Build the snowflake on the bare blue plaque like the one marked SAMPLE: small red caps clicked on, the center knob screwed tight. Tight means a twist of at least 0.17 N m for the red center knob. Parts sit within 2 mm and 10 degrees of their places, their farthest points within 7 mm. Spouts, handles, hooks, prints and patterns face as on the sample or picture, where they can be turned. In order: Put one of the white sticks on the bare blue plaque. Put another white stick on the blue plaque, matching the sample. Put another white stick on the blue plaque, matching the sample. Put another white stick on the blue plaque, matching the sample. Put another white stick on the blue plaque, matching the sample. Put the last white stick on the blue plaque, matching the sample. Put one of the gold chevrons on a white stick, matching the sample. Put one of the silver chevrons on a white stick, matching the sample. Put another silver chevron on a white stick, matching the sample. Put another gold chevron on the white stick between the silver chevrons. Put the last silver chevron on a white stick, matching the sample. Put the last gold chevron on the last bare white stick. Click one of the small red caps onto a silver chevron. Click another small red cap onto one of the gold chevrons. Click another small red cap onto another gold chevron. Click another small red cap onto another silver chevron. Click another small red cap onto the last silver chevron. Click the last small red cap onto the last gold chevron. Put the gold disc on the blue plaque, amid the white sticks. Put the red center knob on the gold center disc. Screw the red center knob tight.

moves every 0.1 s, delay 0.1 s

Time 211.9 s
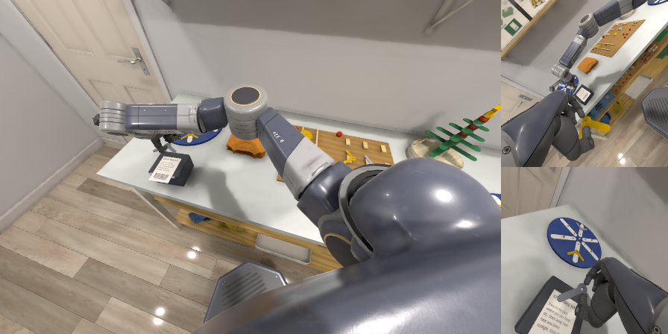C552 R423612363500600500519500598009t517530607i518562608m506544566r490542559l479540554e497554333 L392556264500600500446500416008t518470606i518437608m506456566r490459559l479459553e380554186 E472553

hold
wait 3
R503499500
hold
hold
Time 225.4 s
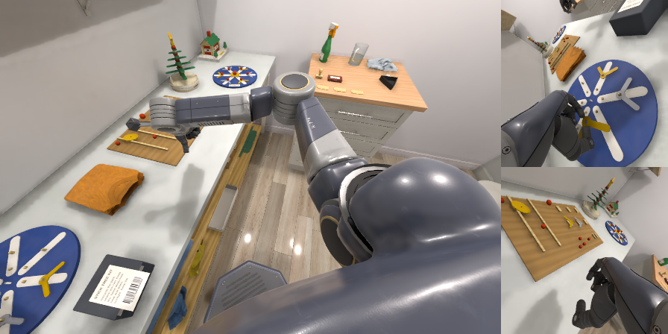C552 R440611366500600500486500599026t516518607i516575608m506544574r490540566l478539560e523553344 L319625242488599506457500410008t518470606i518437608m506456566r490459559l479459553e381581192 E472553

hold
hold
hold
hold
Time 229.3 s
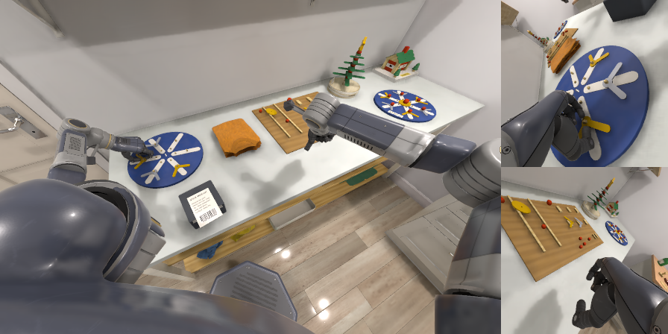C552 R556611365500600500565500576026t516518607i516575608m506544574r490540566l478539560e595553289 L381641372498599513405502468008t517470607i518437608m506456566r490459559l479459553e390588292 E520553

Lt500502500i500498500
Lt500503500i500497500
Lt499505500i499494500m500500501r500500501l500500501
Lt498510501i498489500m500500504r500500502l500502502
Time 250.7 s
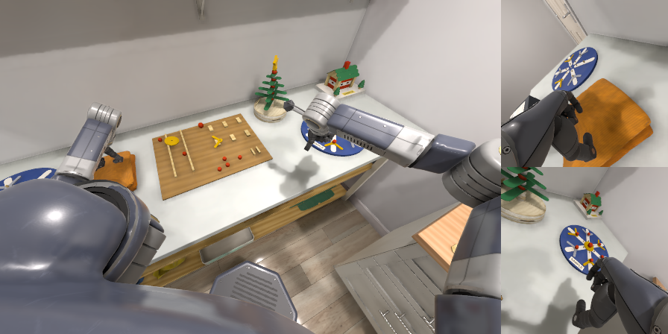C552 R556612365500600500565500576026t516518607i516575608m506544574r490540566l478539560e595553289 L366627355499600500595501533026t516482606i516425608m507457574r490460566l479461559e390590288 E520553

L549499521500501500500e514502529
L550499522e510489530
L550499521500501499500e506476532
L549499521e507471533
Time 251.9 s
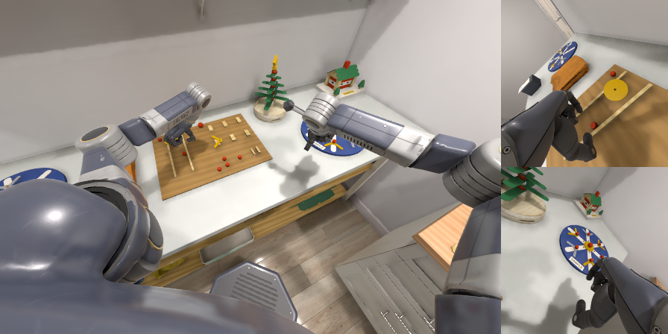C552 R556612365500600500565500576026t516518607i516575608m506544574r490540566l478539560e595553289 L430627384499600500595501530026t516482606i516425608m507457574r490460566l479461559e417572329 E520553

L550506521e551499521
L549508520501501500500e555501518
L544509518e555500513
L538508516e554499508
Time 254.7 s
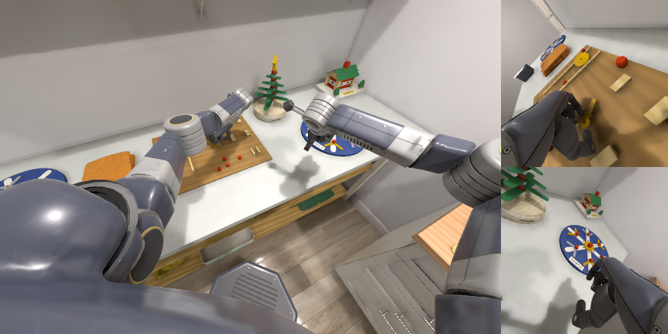C552 R556612365500600500565500576026t516518607i516575608m506544574r490540566l478539560e595553289 L462641399500600500596500528018t517476607i517430608m506457574r490460566l479461559e454575337 E520553

hold
hold
Lt501495500i501505500
hold
Li500505500
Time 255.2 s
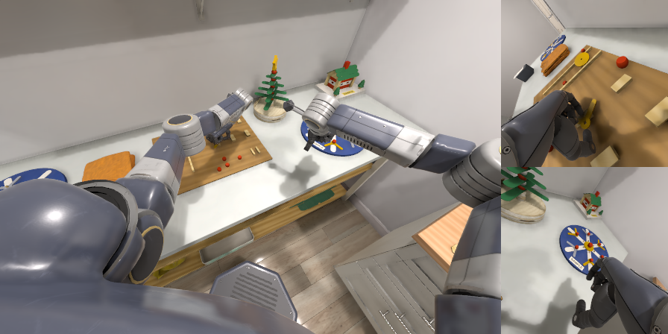C552 R556612365500600500565500576026t516518607i516575608m506544574r490540566l478539560e595553289 L462641398500600500596500528014t517474607i517433608m506457574r490460566l479461559e454575337 E520553

Lt500498499i500505500
Li501505500
Lt500498500i501505500
Lt499500499i500501499m500500499r500500499
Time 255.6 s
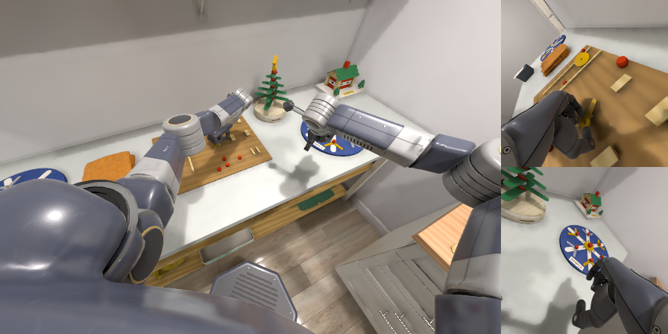C552 R556612365500600500565500576026t516518607i516575608m506544574r490540566l478539560e595553289 L462641398500600500596500528010t518472607i518438608m506457574r490460566l479461559e454575337 E520553

Lt500498498i500502498m500500497r500500497l500499498
Ll501500497
Lt501496499i501504499m500500497r500500497l501500497
Lm500500497r500500497l500500498
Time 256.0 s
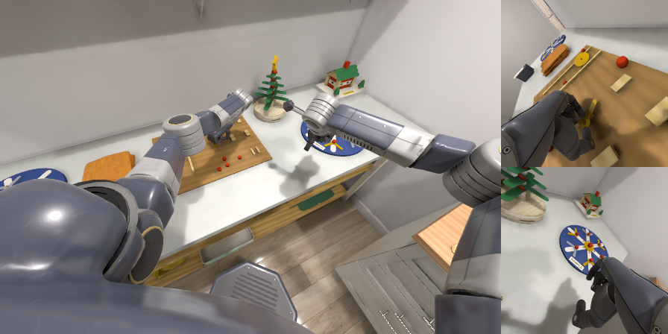C552 R556612365500600500565500576026t516518607i516575608m506544574r490540566l478539560e595553289 L462641398500600500596500528009t518471606i518438607m506457572r490460564l479461557e454575337 E520553

Lt500497499m500500497r500500497l500499498
L500499498m500500497
R498500499500499500500t500505500i500495500 L500498498
R494502500500497500500 L500497498m500499498r500499499l500499499
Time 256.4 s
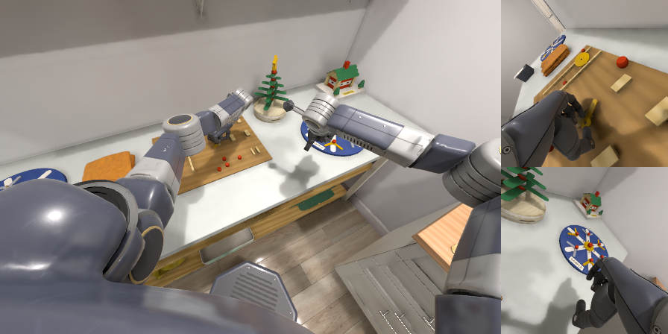C552 R556612365500600500565500576025t516518607i516574608m506544574r490540566l478539560e594553289 L462641398500600500596500528009t518471607i518438608m506456568r490460561l479460555e454575337 E520553

R485504501500493500500 L500493498
R476507502500489500500i500499500 L499489498
R469509502500486500500 L498486497500501500500r500499499
R464511503500483500500e487506509 L496484496500503500500
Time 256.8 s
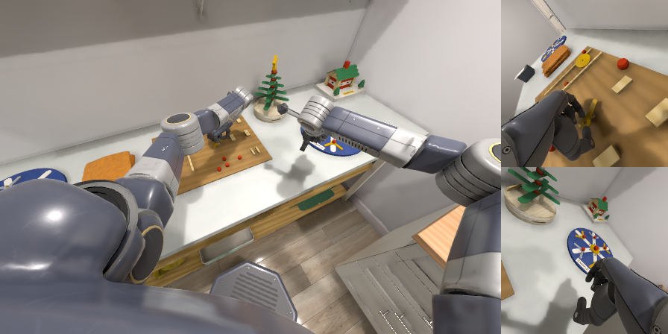C552 R548614366500600500554500584018t516523607i517570608m506544574r490540566l478539560e591555291 L462637398500600500596500528009t518471607i518437608m506455566r490459560l478459554e452573337 E520553

R461511504501481500500t500500499i500497499m500500499r500500499l501501499e486505509 L492484495500507500500
R460510503501481500500t500501500i500499500m500500501r500499500l501501500 L486485494500511500500
R461510503500482500500t500502500i500498500m500500499r500500499 L482486492500514500500e463494496
R461509504500482501500t501500500i500501500m500500501r500500501 L479487491500517500500
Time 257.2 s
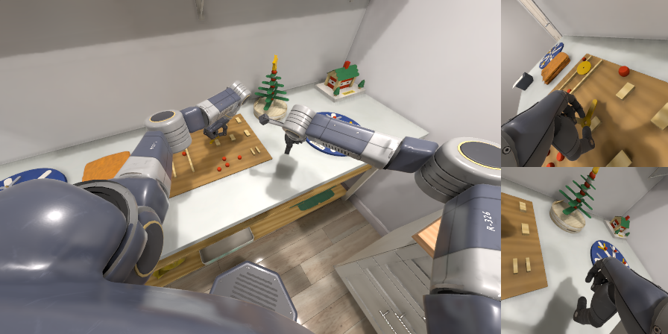C552 R531619368501600500529500596017t516524606i517568607m506544574r490540566l479539559e584558295 L457631397500600500599500515009t518471607i518437608m506455566r490458559l478459554e438571336 E520553

R461510504500482501500i500501500 L478490490500518500500
R462510503501482500500e479508509 L479491491500518500500
R462509503501482500500e479505508 L480490491500518500500
R462509504500482501500e478508507 L480490491500517500500
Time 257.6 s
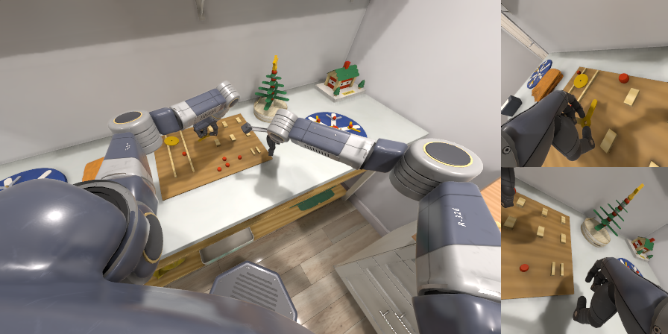C552 R514624371501600500502500600017t517524606i517569607m506544575r490540566l479540560e576561298 L448627393500600500599500488009t518471607i518437608m506455566r490458559l478459554e421569331 E520553

R462511504500482501500e477511506 L479490491500517500500
R461513504501481501500e474513506 L479491491500518500500
R463515503501482500500e474514504 L480491491500517500500
R467515503501484500500e474513503 L480491491500517500500
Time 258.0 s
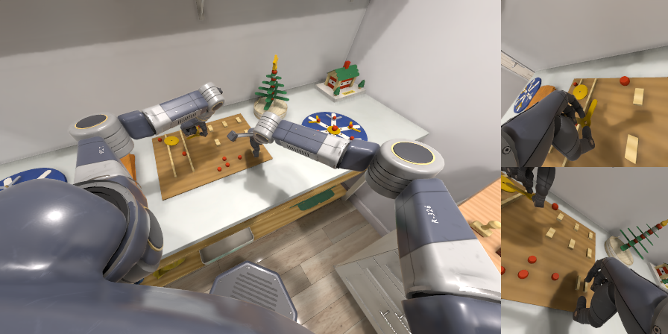C552 R497629373500600500474500597017t517524606i517569607m506544575r490540566l479540560e565566301 L439623390500600500593500462009t518471607i518437608m506455566r490458559l478459554e407566323 E520553

R475513502500488501500 L480491491500517500500
R484509501500492501500 L479490491500517500500e474492475
R492505499501496500500 L479490491500518500500e475491473
L480491490500518500500e476493471
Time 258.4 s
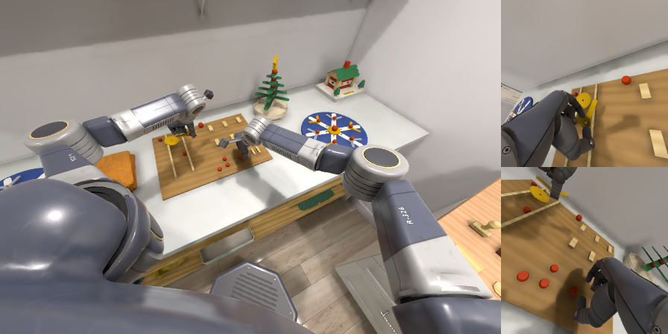C552 R487635374500600499459501591017t517524606i517569607m506544575r490540566l479540560e559570301 L430620387500600500580500440009t518471607i518437608m506455566r490458559l478459554e395563312 E520553

R500500498 L480491490500517500500e479494472
R501499499500500501500 L480490491501517500500e480494470
L479491492500518500500
L478490491500518500500
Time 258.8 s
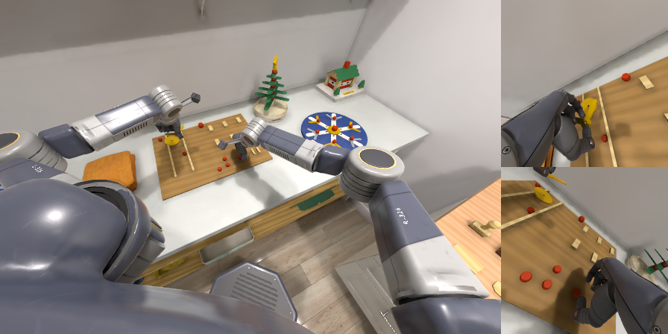C552 R487635375500600500459500591017t517524606i517569607m506544575r490540566l479540560e559570301 L420616383500600500561500421009t518471607i518437608m506455566r490458559l478459554e386559298 E520553

L479490491500517499500
L482491492501516499500
L486493493501513500500e493498479
L491495495500508500500e496495488
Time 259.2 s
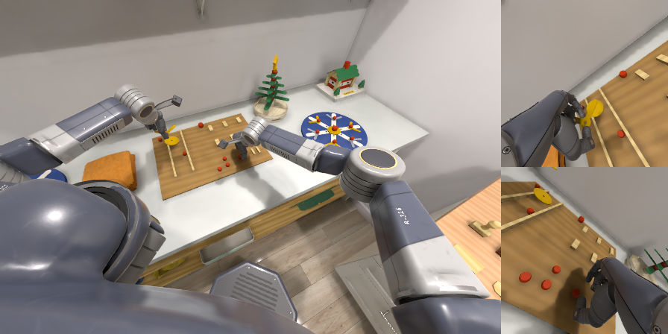C552 R487635375500600500459500591017t517524606i517569607m506544575r490540566l479540560e559569302 L412612380500600500539500408009t518471607i518437608m506455566r490458559l478459554e381559286 E520553

L495497497500504500500e499498496
hold
hold
L501499498500500500500
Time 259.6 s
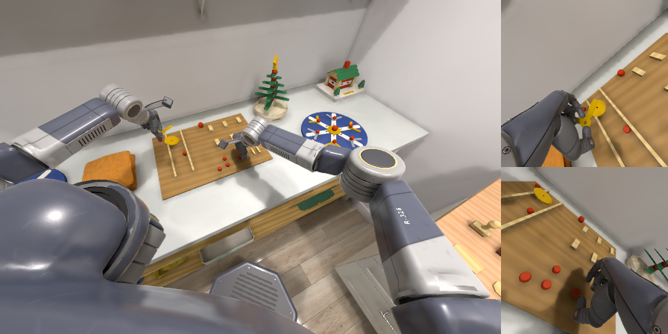C552 R487635375500600500459500591017t517524606i517569607m506544575r490540566l479540560e559570301 L410611380500600500534500406009t518471607i518437608m506455566r490458559l478459554e380558284 E520553

hold
R500501498
R500503498 L500499499
R500507498
R500511498
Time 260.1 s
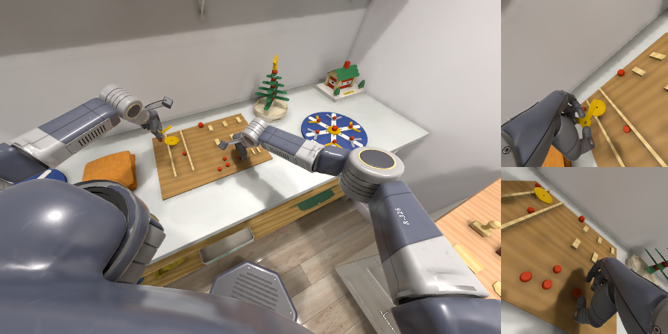C552 R487636374500600500459500591017t517524606i517569607m506544575r490540566l479540560e559571301 L410611380500600500534500406009t518471607i518437608m506455566r490458559l478459554e380558284 E520553

R501513498
R501511499
R501507499
R500504498
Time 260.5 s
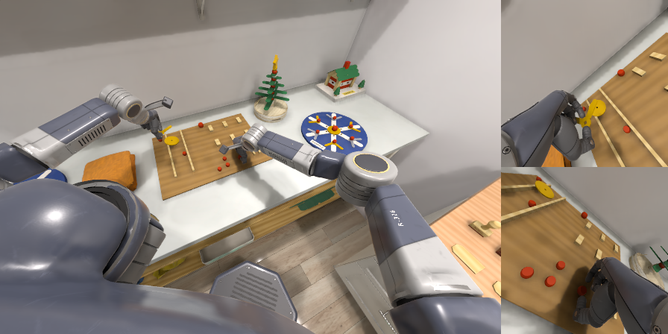C552 R487642374500600500459500591017t517524606i517569607m506544575r490540566l479540560e558573301 L410611380500600500534500406009t518471607i518437608m506455566r490458559l478459554e380558284 E520553

hold
R501500499
hold
hold
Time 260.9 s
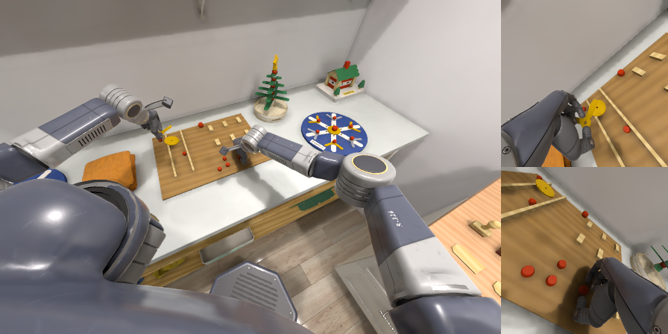C552 R487642374500600500459500591017t517524606i517569607m506544575r490540566l479540560e557574301 L410611380500600500534500406009t518471607i518437608m506455566r490458559l478459554e380558284 E520553

hold
Rt500505500i500495500
hold
Ri500495500
Rt500502500i500495500
Ri500495500
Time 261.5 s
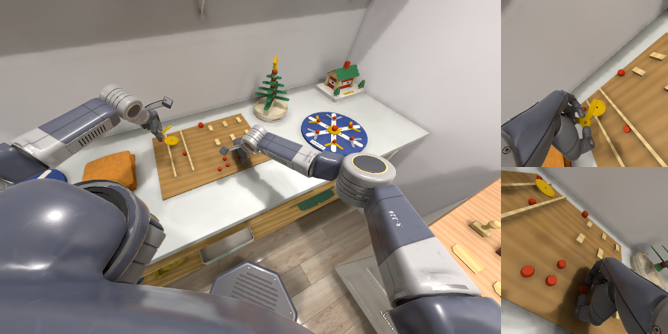C552 R487642374500600500459500591010t517529606i518564608m506544575r490540566l479540560e557574301 L410611380500600500534500406009t518471607i518437608m506455566r490458559l478459554e380558284 E520553

Rt500502500i500495500
Rt500503500i501495500
Rt500504500i501495500
Rt500499500i500499500
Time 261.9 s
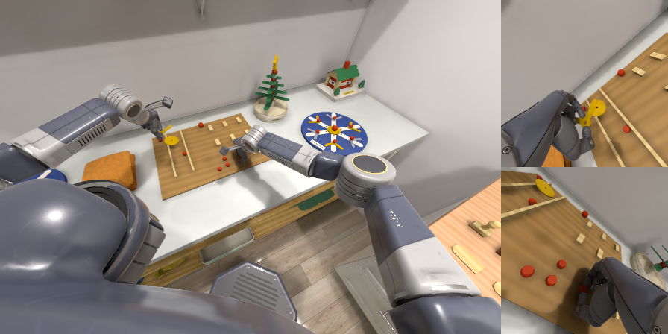C552 R487642375500600500459500591005t517531607i518559608m506544575r490540566l479540560e558574301 L410611380500600500534500406009t518471607i518437608m506455566r490458559l478459554e380558284 E520553

Rt500502498i500497498m500500498r500500499l500500499
Rt501505497i501495496m500500497r500500497l500500497
Rm500500497
Rm500500497r500500497l501500497
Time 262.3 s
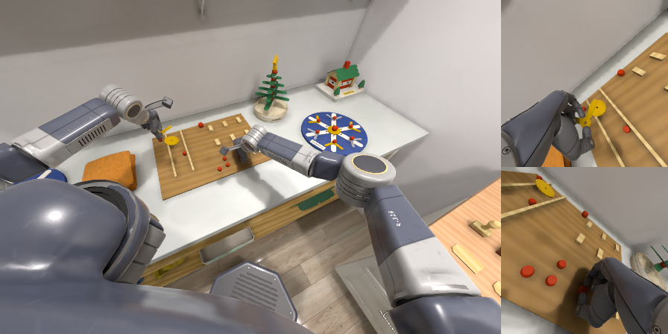C552 R487642375500600500459500591005t518532606i518559608m506544572r490540564l479540558e558574301 L410611380500600500534500406009t518471607i518437608m506455566r490458559l478459554e380558284 E520553

Rm500500497r500500497
Rm500500497r500500497l501501498 Lt501498499
Rm500500497r500500497l500500498
hold
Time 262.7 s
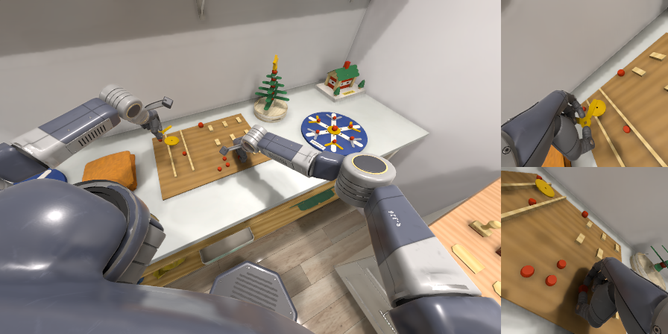C552 R487642375500600500459500591004t518532606i518560608m506544569r490540561l479540555e557574301 L410611380500600500534500406009t519471607i518438608m506455566r490458559l478459554e380558284 E520553

R500498498m500500497r500501497l500500498
R500497498
R501493499m500500497l500501498 L504499498500501500500
R501489499m500501498r499501498 L509501496500503500500
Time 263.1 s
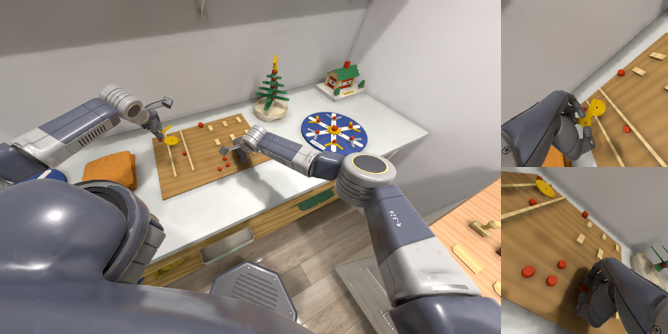C552 R487641374500600500459500591004t518532606i518560608m506544565r490541558l479540553e558573301 L410611380500600500534500406009t519471607i518438608m506455566r490458559l478459554e380558284 E520553

R503485496 L519503492500506500500
R506482492e509489502 L529505488500509501500
R512479486500500499500m500501499r500502499l500501499e517485501 L539507484500512501500
R519478478e528486498 L547509482500514500500
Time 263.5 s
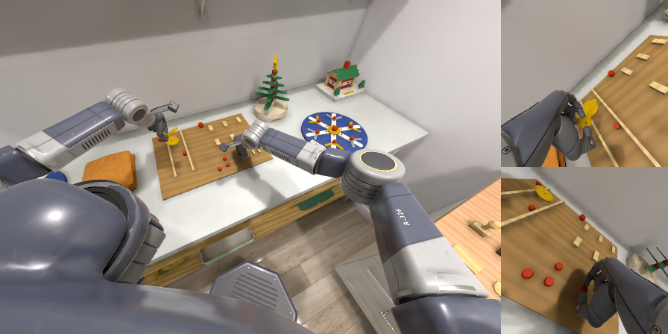C552 R488635372500600500459500591005t518532606i518560608m506545563r490542556l478541551e563569301 L419614376500600500524500403009t519471607i518438608m506455566r490458559l478459554e381560285 E520553

R526479470500501500500e539488493 L550509481500515499500
R531481465e543488489 L551509480500515500500
R533483462499502500500e542489486 L550510480500515500500
R534486461499502500500e540491483 L550510481500515500500
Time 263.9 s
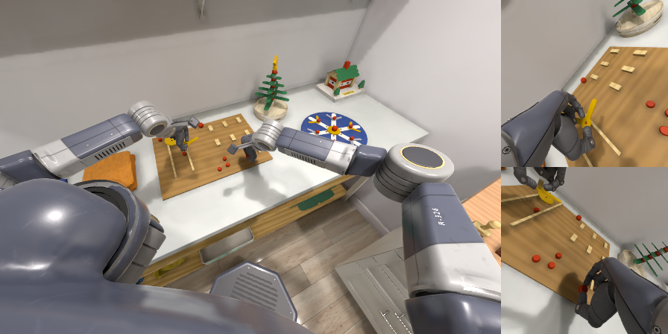C552 R500626360500600501460499592005t518532606i518560608m506546563r490543556l478542551e582563296 L440618368500600500501500400009t519471607i518438608m506455566r490458559l478459554e382563289 E520553

R534487460e541490479 L550510481500515500500
R534488460499501500500e538491477 L550509481500515500500
R534488461499502500500e537492474 L547509481500515499500
R534488461e535493471 L542508483500513499500
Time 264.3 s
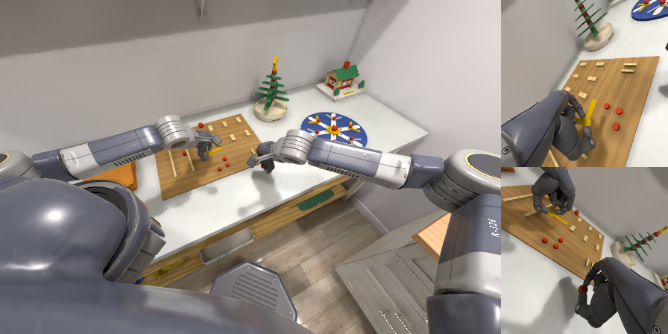C552 R514621343500600500462500593005t518532606i518560608m506546563r490543556l478542551e599559286 L462622360500600500479500402009t519471607i518438608m506455566r490458559l478459554e386566299 E520553

R534487460499501500500e534490468 L533506487500510500500
R534487460499502500500e533489464 L522504491500507500500
R532487462e528491463 L512502495
R529488466500501499500e525492463 L505500497500501500500
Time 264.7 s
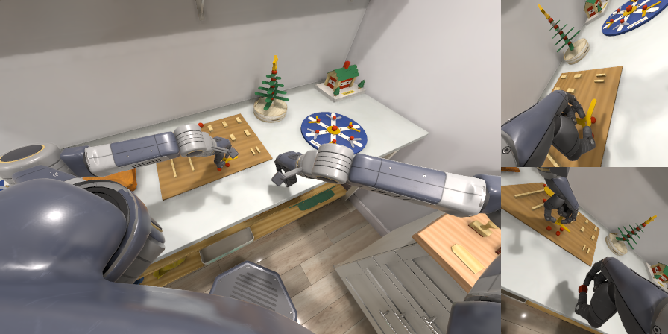C552 R528615327500600500465500594005t518532606i518560608m506546563r490543556l478542551e613555270 L474625356500600500466500406009t519471607i518438608m506455566r490458559l478459554e390569305 E520553

R523490473500501499500e520492468
R515493482e512493478
R508496490
hold
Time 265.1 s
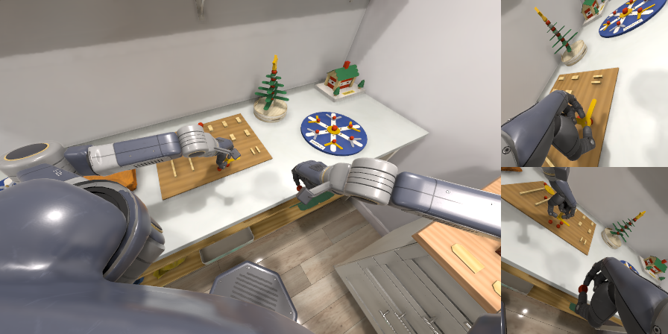C552 R537611317500600501466500594005t518532606i518560608m506546563r490543556l478542551e619552260 L475625355500600500465500406009t519471607i518438608m506455566r490458559l478459554e390569306 E520553

hold
hold
hold
hold
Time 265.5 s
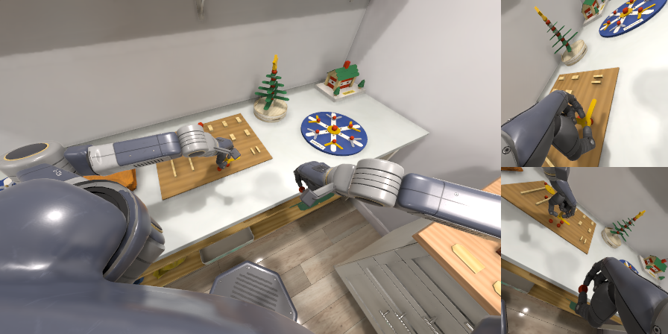C552 R537611316501600500466500594005t518532606i518560608m506546563r490543556l478542551e619552260 L475625355500600500465500406009t519471607i518438608m506455566r490458559l478459554e390568306 E520553

L500499499
L500499500
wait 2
L501500499
hold
Lt499497498i500504498
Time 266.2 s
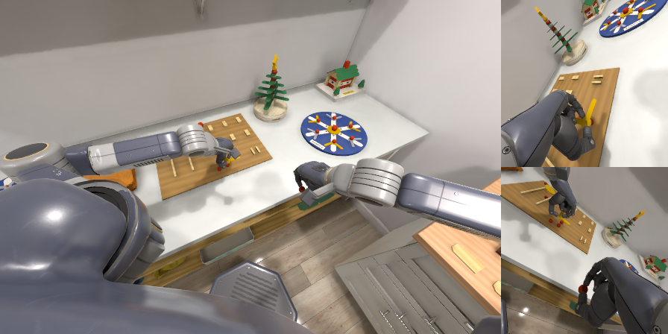C552 R537611316501600500466500594005t518532606i518560608m506546563r490543556l478542551e619552260 L475625356500600500465500406009t519471607i518438608m506455566r490458559l478459554e391569306 E520553

B496504500
L500499499 B488512500
B480520499
Lt500498498 B473528499
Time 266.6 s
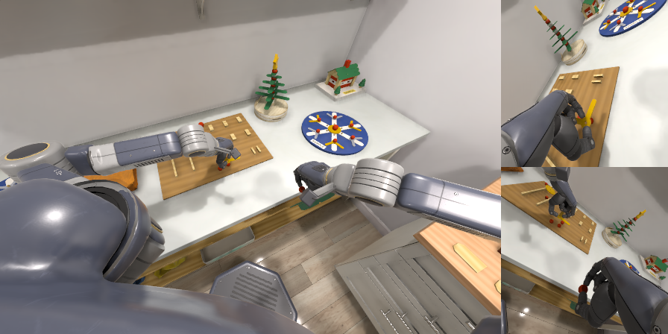C552 R537612316500600500466500594005t518532606i518560608m506546563r490543556l478542551e615552258 L474625355499600500465499406009t518471607i518438608m506455566r490458559l478459554e387568304 E520553

R495498497 Lm500501501r500500501 B466534499
Rt499503498 Ll500500501 B460540499
Lt499498499 B457543499
B455546499
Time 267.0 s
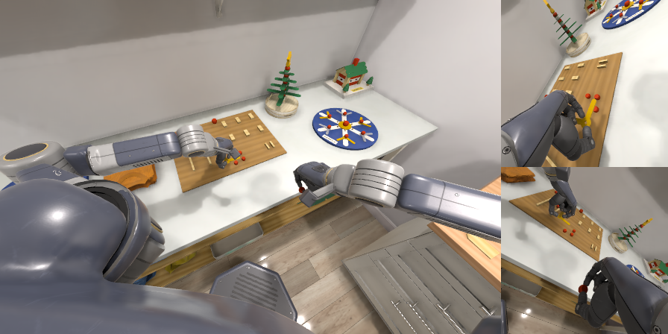C552 R537611316500600500466500594005t518532607i518560608m506546563r490543556l478542551e615552258 L475625355500600500465500406009t519471607i518437608m506456567r490458560l478459554e387568304 E520553

B454547499
B454546499
B457543499
B460540499
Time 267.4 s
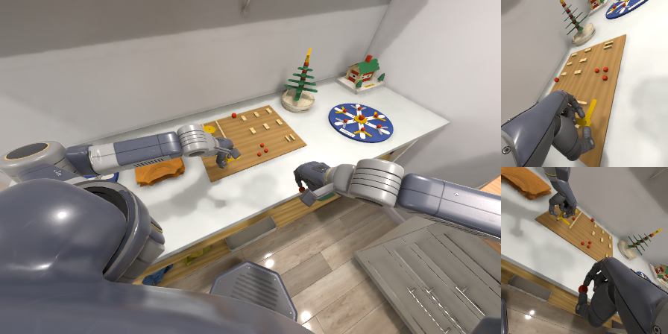C552 R538611316501600500466500594005t518532607i518560608m506546563r490543556l478542551e616552259 L475625356500600500465500406009t518471607i518438608m506456567r490458560l478459555e388569305 E520553

B465535499
B471529499
B478522500
B486514500
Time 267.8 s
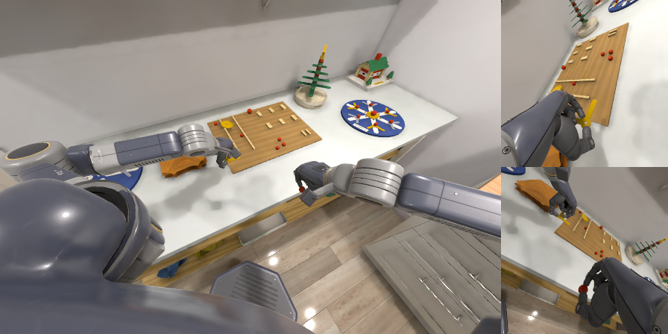C552 R538611317501600500466500594005t518532607i518560608m506546563r490543556l478542551e619552260 L476625356500600500465500406009t518471607i518438608m506456567r490458560l478459555e391569306 E520553

B494506500
hold
hold
hold
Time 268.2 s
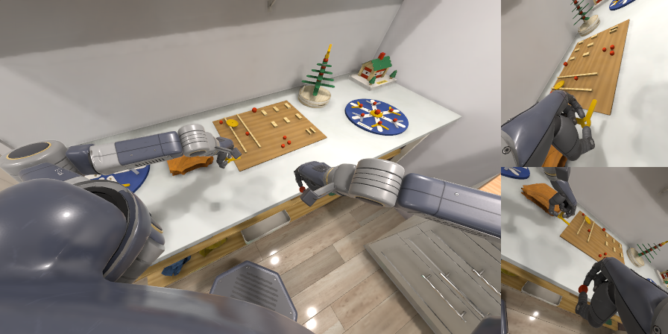C552 R538611317500600500466500594005t518532607i518560608m506546563r490543556l478542551e619552260 L475625356500600500465500406009t518471607i518438608m506456567r490458560l478459555e391569306 E520553

hold
R498498497500500500500
hold
hold
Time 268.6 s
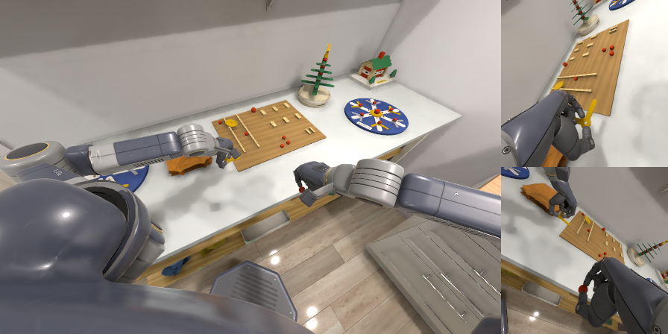C552 R537611316500600500466500594005t518532607i518560608m506546563r490543556l478542551e619552260 L475625356500600500465500406009t518471607i518438608m506456567r490458560l478459555e391569306 E520553

R501500500
hold
L499499499
L495499501
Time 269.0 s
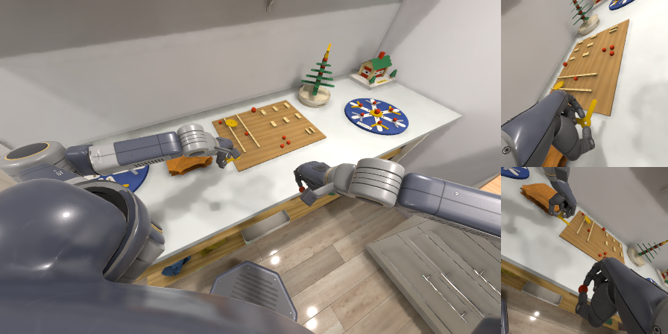C552 R537611316500600500466500594005t518532607i518560608m506546563r490543556l478542551e619552260 L475625356500600500465500406009t518471607i518438608m506456567r490458560l478459555e390568306 E520553

L489499503
L479498508
L469498513
L459498517e486488475
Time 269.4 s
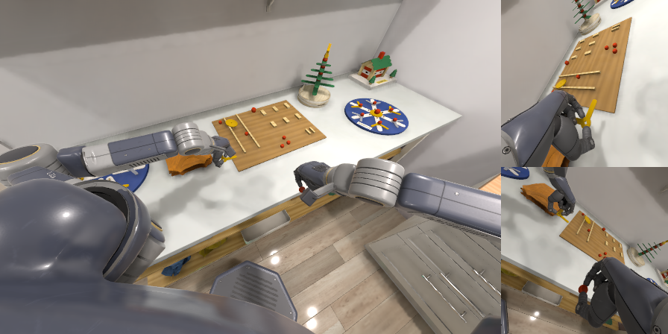C552 R537611316500600500466500594005t518532607i518560608m506546563r490543556l478542551e619552260 L468625359500600500465500406009t518471607i518438608m506456567r490458560l478459555e386567299 E520553

L454497520e486484475
L451497521500501500500e489486477
L452497521e492490481
L452497521
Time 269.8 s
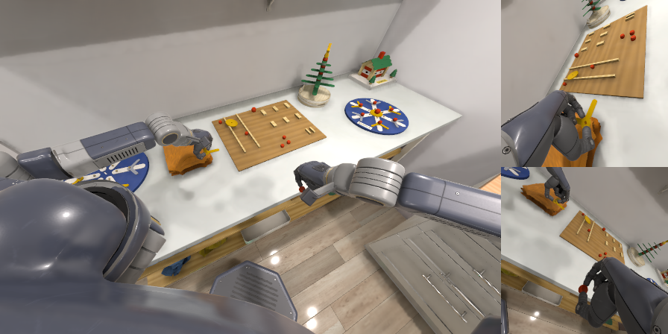C552 R537611316500600500466500594005t518532607i518560608m506546563r490543556l478542551e619552260 L448624368500600499465499406009t518471607i518438608m506456567r490458560l478459555e381561289 E520553

L452497520
L451497519
L450498517t500498498m500500501e498505492
L449497513e499507494
